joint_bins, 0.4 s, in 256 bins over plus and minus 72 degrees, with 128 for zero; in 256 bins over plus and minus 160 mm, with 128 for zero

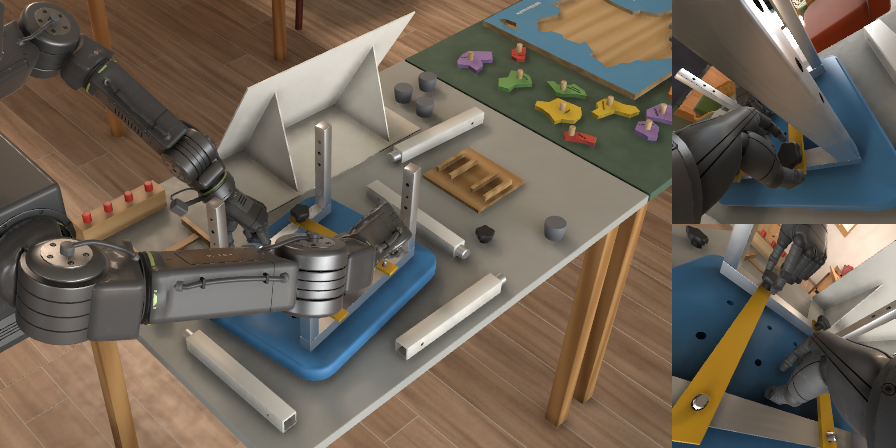R joints 74 23 -108 50 135 -47 -81, 587 -105 43, 0 0 -100, 10 100 0, 16, tips 15 19 106, 12 58 106, 5 36 62, -8 34 55, -18 33 50. L joints 86 29 -120 97 60 -24 32, 495 22 80, -1 0 -100, -55 84 0, 29, tips 13 -11 105, 13 -68 105, 6 -37 62, -9 -34 55, -18 -33 49. Torso joints 705. Base. Camera -219 -962 1203, 51 55 -66, 74 -68 1

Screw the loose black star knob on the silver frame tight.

128 128 128 128 128 128 128 60 126 130 128 128 127 127 128 128 128 128 128 128 128 128 128 128 128 128 128 128 128 128 60 127 122 128 128 134 128 128 128 128 128 128 128 129 129 129 128 128 128 128
